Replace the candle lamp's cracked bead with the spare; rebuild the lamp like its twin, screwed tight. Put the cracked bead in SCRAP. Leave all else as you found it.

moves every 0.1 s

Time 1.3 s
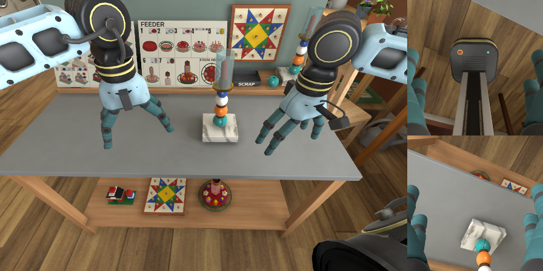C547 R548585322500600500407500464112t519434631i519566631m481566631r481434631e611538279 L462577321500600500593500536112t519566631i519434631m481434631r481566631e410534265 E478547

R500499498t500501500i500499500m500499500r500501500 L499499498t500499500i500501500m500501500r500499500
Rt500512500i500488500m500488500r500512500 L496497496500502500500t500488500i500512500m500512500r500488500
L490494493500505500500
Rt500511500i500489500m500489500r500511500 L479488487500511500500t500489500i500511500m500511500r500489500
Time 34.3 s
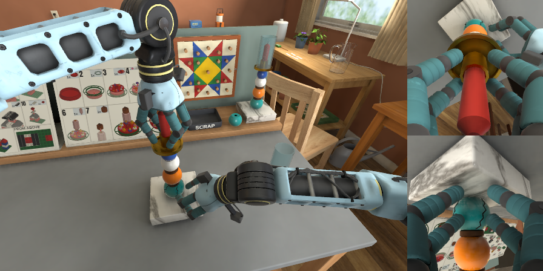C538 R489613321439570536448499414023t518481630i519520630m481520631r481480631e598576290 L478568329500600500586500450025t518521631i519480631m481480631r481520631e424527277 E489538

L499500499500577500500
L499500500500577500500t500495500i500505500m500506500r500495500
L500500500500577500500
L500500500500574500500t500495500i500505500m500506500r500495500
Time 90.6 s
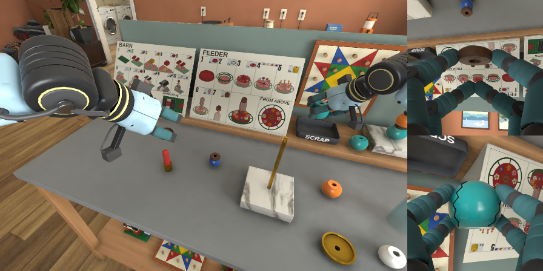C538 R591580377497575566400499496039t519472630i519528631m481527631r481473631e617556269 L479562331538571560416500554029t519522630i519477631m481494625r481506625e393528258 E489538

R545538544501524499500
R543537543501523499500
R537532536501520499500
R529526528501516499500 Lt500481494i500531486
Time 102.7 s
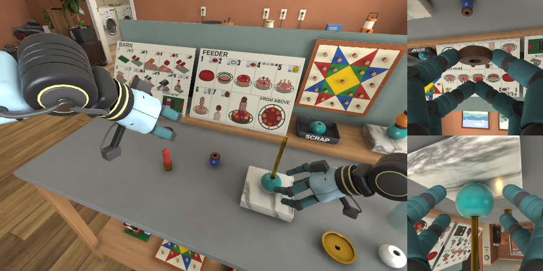C538 R556607324451574546431500427057t518463631i519536631m481537631r481463631e623560233 L479562331538571560416500554029t519523631i519477631m481494625r481506625e393528258 E489538

R511492488 Li502531486
Li502531486
Li502531486
Li502531486
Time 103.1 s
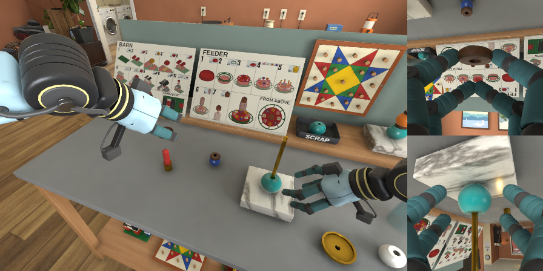C538 R559606321451574546431500428057t519463631i519536631m481537631r481463631e622561228 L479562331538571560416500554029t519523631i519477631m481494625r481506625e393528258 E489538

Li502531486
Li502531486
Li502531486
Li502531486 B500500499
Li502531486 B501500493
Li502531486 B502499481
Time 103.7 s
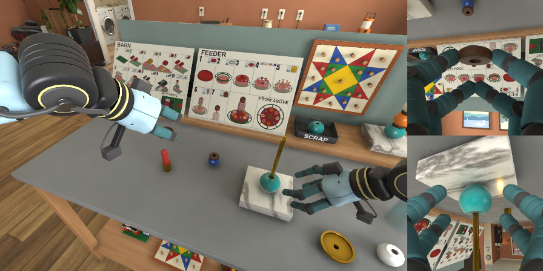C538 R559606321451574546431500428057t519463631i519536631m481537631r481463631e622561229 L479562331538571560416500554029t519523631i519477631m481494625r481506625e393528257 E489538

Li502531486 B504498466
Li502531486 B506498453
R501500499 Li502531486 B507498442
Li502531486 B508497434
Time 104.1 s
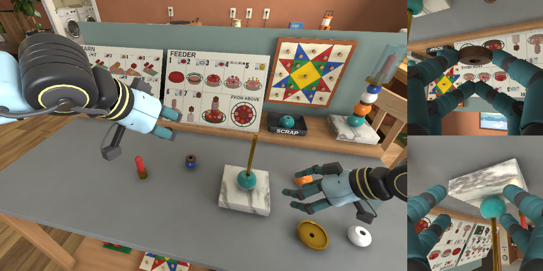C538 R559606321451574546431500428057t519463631i519536631m481537631r481463631e622561228 L479562331538571560416500554029t519523631i519477631m481494625r481506625e393528258 E489538

Li502531486 B508496428
Li502531486 B509496425
Li502531486 B509497425
Li502531486 B508497428
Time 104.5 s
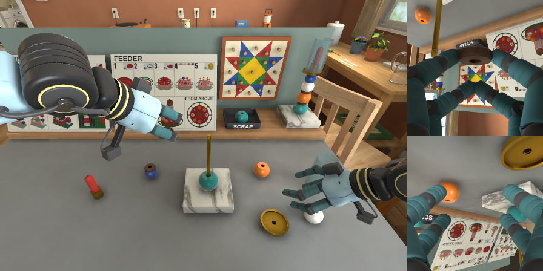C538 R559606321451574546431500428057t519463631i519536631m481537631r481463631e622561231 L479562331538571559416500554029t519523631i519477631m481494625r481506625e392528254 E489538

Li502531486 B507497434
Li502531486 B507497443
Li502531486 B506498454
Li502531486 B504499466
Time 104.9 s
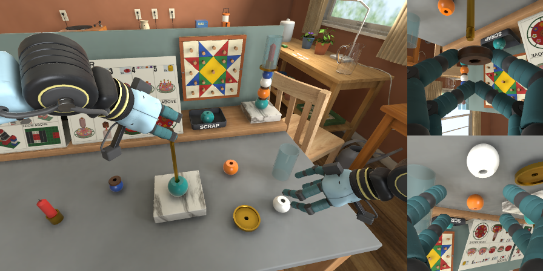C538 R559606321451574546431500428057t519463631i519536631m481537631r481463631e622561229 L479562331538571559416500554029t519523631i519477631m481494625r481506625e392528256 E489538

Li502531486 B502499480
Li502531486
Li502531486
Li502531486
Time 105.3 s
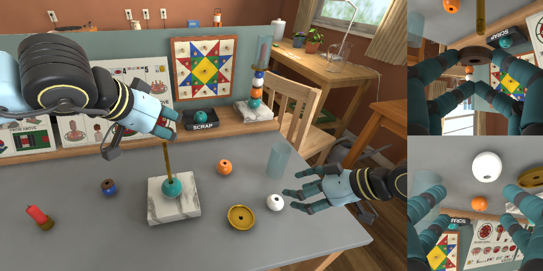C538 R559606321451574546431500428057t519463631i519536631m481537631r481463631e622561228 L479562331538571560416500554029t519523631i519477631m481494625r481506625e393528258 E489538

Li502531486
Li502531486
Li502531486
Li502531486
Li502531486
Li502531486
Li502531486
Li502531486
Li502531486
Li502531486
Rt500502500i500498500m500498500r500502500 Li502531486
R494501503500501499500t500505500i500493500m500493500r500507500 L497505498i502531486
R487503508499502499500t500502500i500498500m500498500r500502500 L494511498i502531486
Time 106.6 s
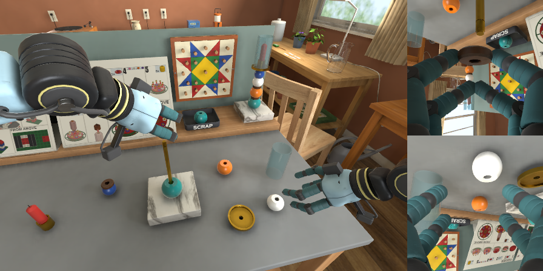C538 R559606321452574546431500428053t519465631i519535631m481535631r481465631e622561228 L479562331538571560416500554029t519523631i519477631m481494625r481506625e393528258 E489538

R473506517497504497500 L493515498i502531486
R459510526496506496500 L494516498i502531486
R447513534495507495500 L496513498i502531486
R441514538495508495500 L498509499i502531486
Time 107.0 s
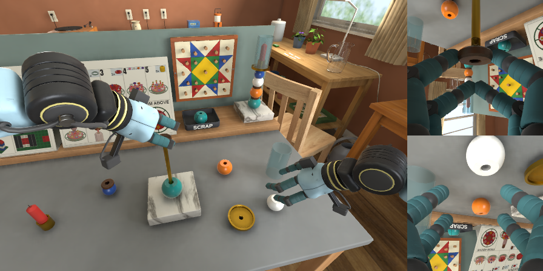C538 R551608327456577546428500431052t519466631i519534631m481534631r481466631e623560246 L477566331538571560416500554029t519523631i519477631m481494625r481506625e391530258 E489538

R439514540495509495500 L499504499i502531486
R440513539496509495500 Li502531486
R449511532497507496500 Lt499481494i502531486
R461508524498506497500e469498552 Li502531486
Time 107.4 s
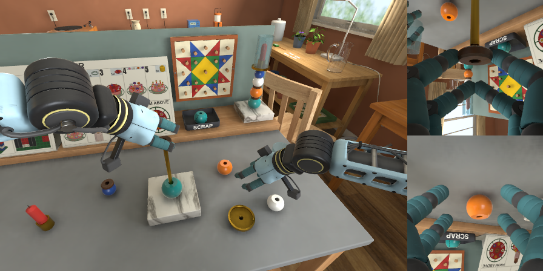C538 R531614341465583544422500438052t519466631i519534631m481534631r481465631e614560274 L477568331538571560416500554029t519523631i519477631m481494625r481506625e391530257 E489538

R476504514e478497531 Li502531486
R488502506e488497516 Li502531486
R495500502e495500506 Li502531486
R499500500500500500500 Li502531486
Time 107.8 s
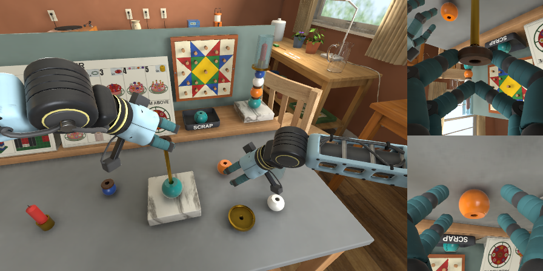C538 R525615344468584544420500441052t519466631i519534631m481534631r481465631e609560282 L477568331538571560416500554029t518523631i519477631m481494625r481506625e391530257 E489538

Li502531486
Li502531486
R499500499 L499501499i502531486
R496503504 L499506499i502531486
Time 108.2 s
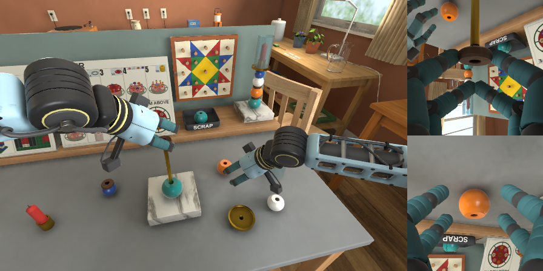C538 R525615345468584544420500440052t519466631i519534631m481534631r481465631e609560282 L477568331538571560416500554029t518523631i519477631m481494625r481506625e391530257 E489538

R492507510 L499514499i501531486
R487512518 L500526499i501531486
R482516525 L500536499i501531486
R481517526 L499542499e498513506
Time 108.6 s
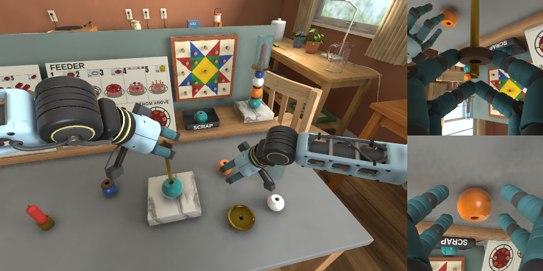C538 R522618350468584544420500440052t519466631i519534631m481534631r481465631e605561287 L477575331538571560416500554029t518523631i519477631m481494625r481506625e391533258 E489538

R482515523 L499545498e499514507
R487510516 L499546498e499516508
Rt500503500i500497500m500496500r500504500 L500547498e499519509
R497502503500499500500t500512500i500488500m500488500r500512500 L500546498e501520510
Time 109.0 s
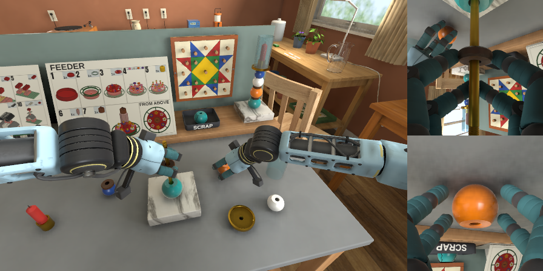C538 R517623356468584544420500440051t519466631i519534631m481534631r481466631e599563292 L477589331538571560416500554029t518523631i519477631m481494625r481506625e390538261 E489538

R499500500500498500500m500488500r500512500 L500544498e500521509
Rt500502500i500496500m500496500r500504500 L500535498e500517507
R500500499500498500500t500507498i500487497m500487496r500513496 L500525498t501484495i501527489m500509496r500491496e502512506
Rt500514496i500478493m500477492r500522492 L500513499500499500500t500493498i500512496m500504498r500496498
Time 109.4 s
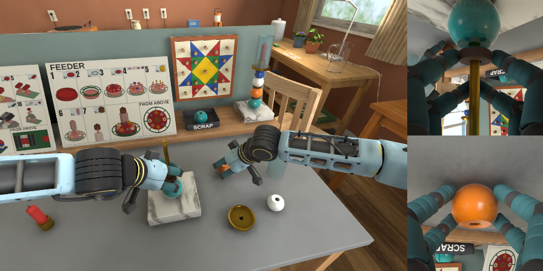C538 R517623356467584543421500439037t519473631i519526631m481526631r481474631e599563292 L477601331538571560416500554029t518523631i519477631m481494626r481506625e391543263 E489538

R500499499t500516495i500476491m500475491r500525491 L500506498500497500500t500501500i500499500m500499500r500501500
R500497499t500515495i500476491m500476491 L498501496t500503500i500497500m500497500r500503500
R500492499r500524491 L496497492t500504500i500496500m500496500r500504500
R499480499m500476491 L489492482500500500500t500509500i500491500m500484503r500516503
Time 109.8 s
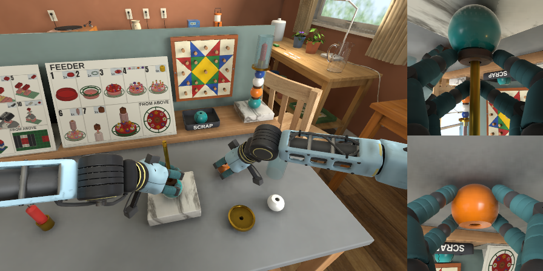C538 R517622356466584543421500438033t519475630i519525630m481525631r481475630e599562292 L477603330537571560414500552036t518526631i519474631m481492626r481508626e390544263 E489538

R497466497t500510497i500482494m500482494r500518494 L481486471t500507500m500481504r500519504
R493452494 L474485465t500503500i500497500m500483504r500517504
R488443491500499500500t499512497i500479493m500479493r500521493 L470486466m500489503r500511503e472499459
R484439488500498500500t499514496i500477491m500476491r500524491 L459495475500497500500m500493501r500507501e474503456
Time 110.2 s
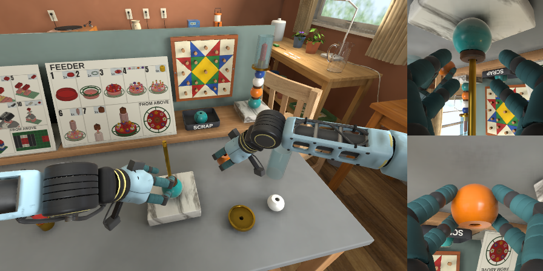C538 R515610355466584543421500438033t519475630i519525630m481525631r481475630e600559292 L470599321537571560415500552047t518532631i519468631m481473630r481527630e383544253 E489538

R481437487t499516495i500474490m500474490r500526490 L448504487500493500500m500496501r500504501
R478436485500497500500e488474507 L437512497500489500500
R477435483 L431517503500486500500
R476435482500497500500 L429520505500485500500m500499500
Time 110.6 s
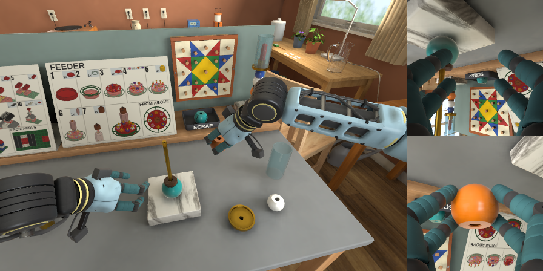C538 R509590351465584542423500436033t519475630i519524630m481524631r481475630e597551293 L452601319531570564410500544046t518531631i519469631m481469631r481530631e375548238 E489538

R476436481500497500500 L428521507500484500500
R472438479500497500500 L432520507499485501500
R468443477500496500500 L438518506499487501500
R460453471500496500500 L454513504500490501500
